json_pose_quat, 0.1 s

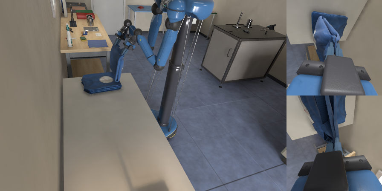R 456 -202 372, 50 13 -86, 83 19 52, 8. L 408 7 372, 53 -3 -85, 83 23 51, 8. Base. Camera 595 1506 1061, -22 -77 -60, -98 20 10
{"right": {"position": [0.456, -0.202, 0.372], "rotation": [0.161, 0.598, 0.755, 0.214], "gripper": 0.008}, "left": {"position": [0.408, 0.007, 0.372], "rotation": [0.227, 0.598, 0.752, 0.161], "gripper": 0.008}, "base": [0.000, 0.000, 0.000]}

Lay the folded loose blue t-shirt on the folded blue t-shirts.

{"right": {"position": [0.454, -0.202, 0.368], "rotation": [0.160, 0.599, 0.759, 0.200], "gripper": 0.005}, "left": {"position": [0.405, 0.007, 0.367], "rotation": [0.225, 0.597, 0.755, 0.150], "gripper": 0.005}}
